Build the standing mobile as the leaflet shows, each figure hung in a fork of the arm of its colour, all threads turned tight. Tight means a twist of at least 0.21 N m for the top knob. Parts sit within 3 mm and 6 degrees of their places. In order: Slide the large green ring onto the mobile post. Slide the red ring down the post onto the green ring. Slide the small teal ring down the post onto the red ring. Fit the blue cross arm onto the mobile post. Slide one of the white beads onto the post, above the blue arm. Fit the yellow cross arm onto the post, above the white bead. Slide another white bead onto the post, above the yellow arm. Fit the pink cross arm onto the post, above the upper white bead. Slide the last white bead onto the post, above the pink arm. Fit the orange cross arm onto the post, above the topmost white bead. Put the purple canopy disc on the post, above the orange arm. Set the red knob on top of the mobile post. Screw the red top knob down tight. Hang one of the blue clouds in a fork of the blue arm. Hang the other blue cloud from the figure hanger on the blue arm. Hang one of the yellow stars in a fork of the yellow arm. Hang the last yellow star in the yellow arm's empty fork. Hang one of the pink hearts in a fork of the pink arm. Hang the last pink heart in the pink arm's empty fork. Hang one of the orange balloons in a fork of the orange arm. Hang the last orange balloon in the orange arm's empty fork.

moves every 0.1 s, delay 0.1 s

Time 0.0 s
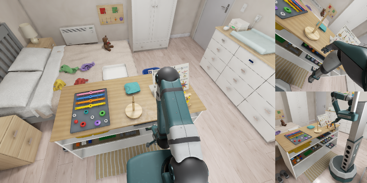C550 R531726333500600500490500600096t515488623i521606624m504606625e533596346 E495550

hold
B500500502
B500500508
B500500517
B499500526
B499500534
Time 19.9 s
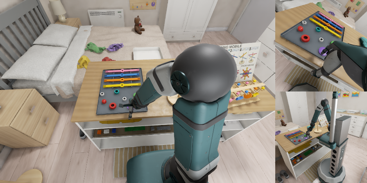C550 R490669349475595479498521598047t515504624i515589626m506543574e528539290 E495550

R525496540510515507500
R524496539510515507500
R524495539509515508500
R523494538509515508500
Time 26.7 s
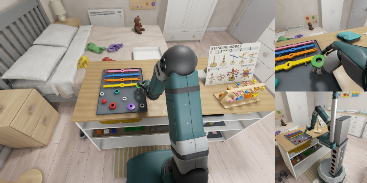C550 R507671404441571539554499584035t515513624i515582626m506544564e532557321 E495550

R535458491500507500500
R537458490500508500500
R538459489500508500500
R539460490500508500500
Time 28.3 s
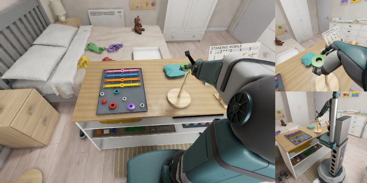C550 R572613387466571562588500548036t515513624i515582626m506545563e542534266 E495550

R514507496500503500500
hold
hold
hold
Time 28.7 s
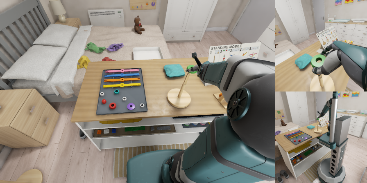C550 R579615385470571564590499543036t515513624i515582626m506545563e542534267 E495550

hold
hold
R497504500
R494509500500499500500
R494516500
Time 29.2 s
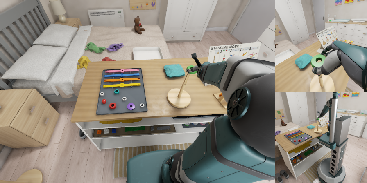C550 R578616385470571564590499543036t515513624i515582626m506545563e542534267 E495550

R496522500500499500500
R498527500
R499529501
R500529500
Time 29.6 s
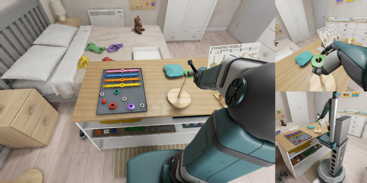C550 R577625385469571564590499544036t515513624i515582626m506545563e544535272 E495550

R500528500
R500526500
R500521500
R501512500
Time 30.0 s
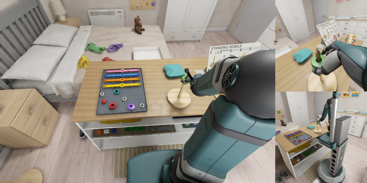C550 R577637385469571564590499545036t515513624i515582626m506545563e548536281 E495550

hold
hold
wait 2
R500505500
R500509500
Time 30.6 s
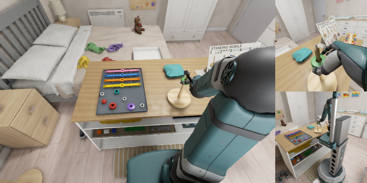C550 R577639385469571564590499544036t515513624i515582626m506545563e549537283 E495550

R500512500
R500513500
R500518499
R500524500
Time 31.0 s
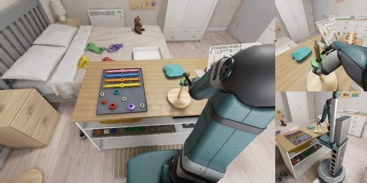C550 R577643385469571564590499544036t515513624i515582626m506545563e550538287 E495550

R500531500
R500535500
R500538500
R501538500
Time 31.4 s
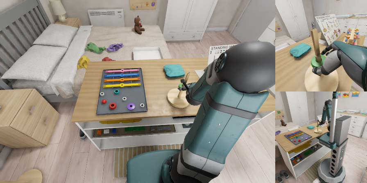C550 R577655385469571563590499544036t515513624i515582626m506545563e554542298 E495550

R501537500t501507500
R500535500
R500529499
R500521499
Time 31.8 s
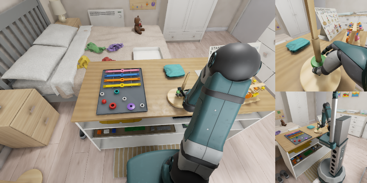C550 R577670385469571564590499544036t515513624i515582626m506545563e559551312 E495550

R501514500
R500510500t501506500i500494500
R500506500t500502500i500498500
Rt500499500i500501500
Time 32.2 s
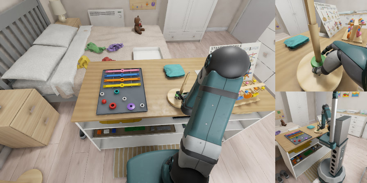C550 R577677385469571564590499544036t515513625i515582626m506545563e562556318 E495550

Rt500497500i500503500
Rt500495500i500505500
Rt500493500i500506500m500499505
Rt500495500i500504500m500498507
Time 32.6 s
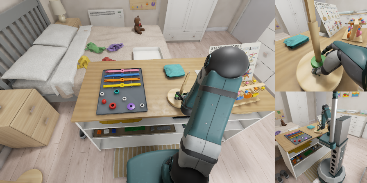C550 R577678385469571564590499544042t515509625i515586626m506545563e562557319 E495550

Ri500501500m500498508
Rm500500506
Rm500501505
hold
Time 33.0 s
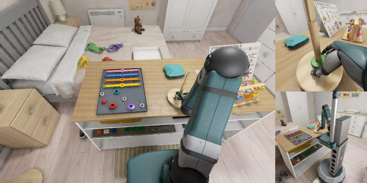C550 R577678385469571564590499544046t515505625i515589626m506543572e562557319 E495550

hold
R505492491500502500500
R510483483500503500500
R519472481500506500500
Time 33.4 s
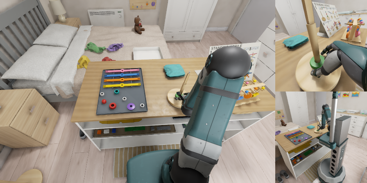C550 R578676383470571564590499543046t515505625i515589626m506544574e562556317 E495550

R528465485500507500500t500504500i500497500
R535460491500508500500
R536456495500508500500i500497500
R527453497500506500500t500503500i500498500m500500499
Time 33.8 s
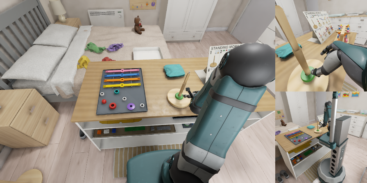C550 R590661378477571567594499534042t515508625i515586626m506544574e561546303 E495550

R515451496t500501500m500500501
R497450498499499499500t500503500i500498500m500500499
R483450502499495499500t500499500i500501500m500500501
R472452508499492499500t500503500i500497500m500500499
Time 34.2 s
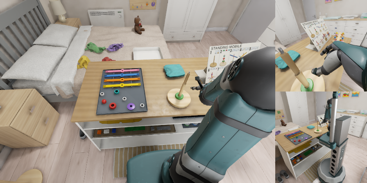C550 R593641377479571567595499531039t515510625i515584626m506544574e553538285 E495550

R467454511499491499500t500499500i500501500m500500501
R464455512498490500500
R462456512498490500500
R458460513499489500500
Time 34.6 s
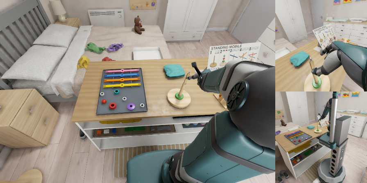C550 R580622381471573562590499543040t515510625i515585626m506544575e544535270 E495550

R453467512499488499500
R448480509499486499500
R443491505498485499500
R441503502498485499500
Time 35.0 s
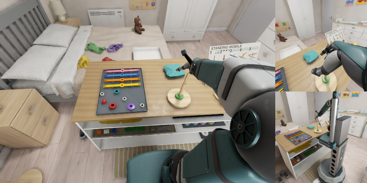C550 R561611384462575555582498558040t515509625i515585626m506544575e540534261 E495550

R441512500499485499500
R442520498499485499500
R444525496499486499500
R445529494499486499500
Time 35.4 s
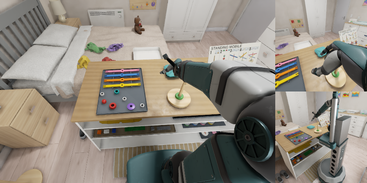C550 R539616384454577545568498573040t515509625i515585626m506544575e541535260 E495550

R447531493499486499500
R449533493499487499500
R450535492499487499500
R451537492499487499500
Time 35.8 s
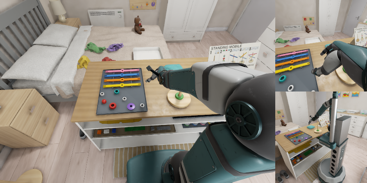C550 R518628381448578535553498585040t515509625i515585626m506544575e541534267 E495550

R451538491499487499500
R452538491499488499500
R453539490499488499500
R454539490499488499500
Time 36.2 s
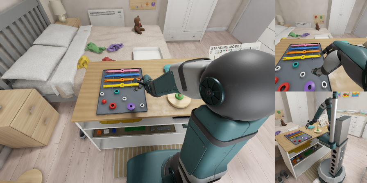C550 R500643377444580524538498593040t515509625i515585626m506544575e537536280 E495550

R454539490499488499500
R454539490500488499500
R454539490500489499500
R455539490500489499500
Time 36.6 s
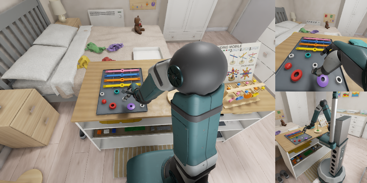C550 R482658373443581514522499598040t515509625i515585626m506544575e528541295 E495550

R457536490499490499500
R466529492500492499500
R477520494500495500500
R488511496500497500500
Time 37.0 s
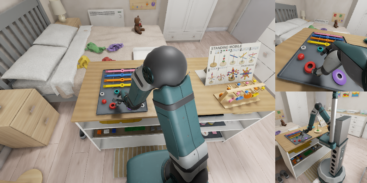C550 R467671369443582506509499600040t515509625i515585626m506544575e517549306 E495550

hold
hold
hold
R495508500
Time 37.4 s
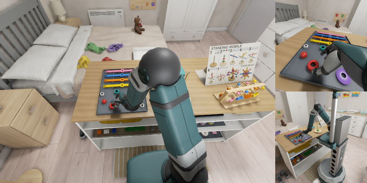C550 R464673369443582505507499600040t515509625i515585626m506544575e514551308 E495550

R491516500500499500500
R489521500500498500500
R490519501500498500500
R492516500
